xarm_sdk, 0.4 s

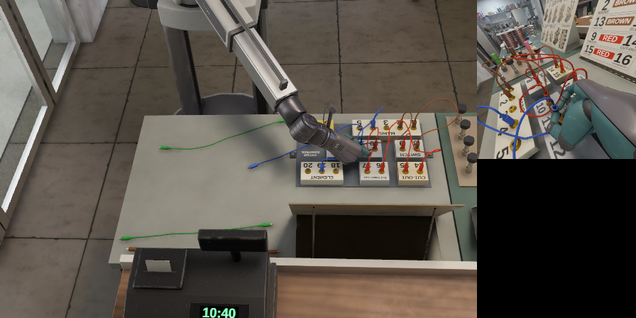R 539 586 40, -64 41 -65, 65 74 -17, 0, tips 20 39 103, 20 60 102, 7 32 71, -8 29 64, -17 31 57. Base. Camera 1809 494 1484, -63 -15 -76, -13 99 -9
arm.set_servo_cartesian([539.5, 585.7, 39.7, -165.3, -47.6, 127.6])
arm.set_gripper_position(0)
arm.move_thumb(19.7, 38.9, 103.3)
arm.move_index(19.9, 59.7, 102.4)
arm.move_middle(6.9, 32.4, 70.7)
arm.move_ring(-7.6, 28.7, 64.3)
arm.move_little(-17.2, 30.8, 56.9)
base.move(0.0, 0.0, 0.0)

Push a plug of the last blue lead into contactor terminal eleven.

arm.set_servo_cartesian([537.8, 586.6, 38.5, -165.9, -43.8, 128.8])
arm.set_gripper_position(71)
arm.move_thumb(17.2, 27.9, 104.5)
arm.move_index(18.4, 65.9, 105.5)
arm.move_middle(6.4, 35.4, 85.3)
arm.move_ring(-8.5, 30.0, 73.4)
arm.move_little(-17.3, 31.7, 65.8)
base.move(0.1, 0.1, 0.0)
